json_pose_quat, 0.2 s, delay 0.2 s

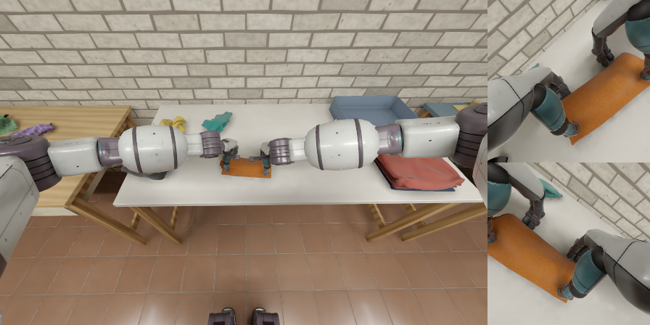R 666 -103 826, 1 1 -100, 100 2 1, 74, tips 22 10 153, 30 105 154, 6 106 154. L 687 64 826, 0 0 -100, -96 27 0, 72, tips 21 -11 153, 30 -104 155, 5 -104 154. Base. Head 0 52. Camera 163 0 1484, 62 0 -79, 0 -100 0
{"right": {"position": [0.666, -0.103, 0.826], "rotation": [0.000, -0.701, -0.713, -0.004], "gripper": 0.074, "thumb": [0.022, 0.010, 0.153], "index": [0.030, 0.105, 0.154], "middle": [0.006, 0.106, 0.154]}, "left": {"position": [0.687, 0.064, 0.826], "rotation": [0.001, 0.602, -0.798, 0.001], "gripper": 0.072, "thumb": [0.021, -0.011, 0.153], "index": [0.030, -0.104, 0.155], "middle": [0.005, -0.104, 0.154]}, "base": [0.000, 0.000, 0.000], "head": [-0.001, 0.907]}

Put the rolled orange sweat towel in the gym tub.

{"right": {"gripper": 0.065, "thumb": [0.022, 0.015, 0.153], "index": [0.030, 0.101, 0.154], "middle": [0.006, 0.103, 0.155]}, "left": {"position": [0.687, 0.064, 0.827], "gripper": 0.061, "thumb": [0.021, -0.019, 0.153], "index": [0.030, -0.098, 0.155], "middle": [0.005, -0.101, 0.155]}, "head": [0.000, 0.907]}
